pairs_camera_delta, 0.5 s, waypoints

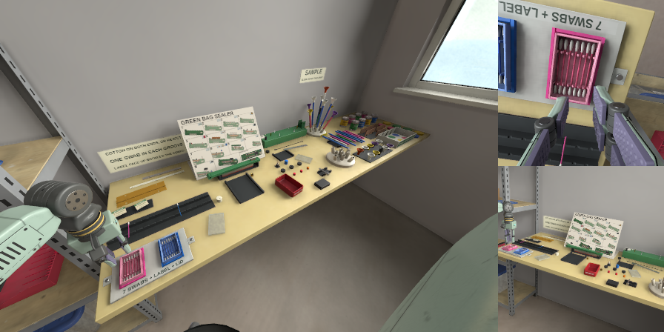R -383 254 487, -4 77 63, -75 40 -52, 28. Base. Camera 558, 0 -80 -59

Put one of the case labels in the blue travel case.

position x=-24 y=-45 z=+64 rotation rx=+0.0 ry=-25.4 rz=-20.5 grip=+20 | base forward=+0 left=+0 turn_left=+0.0
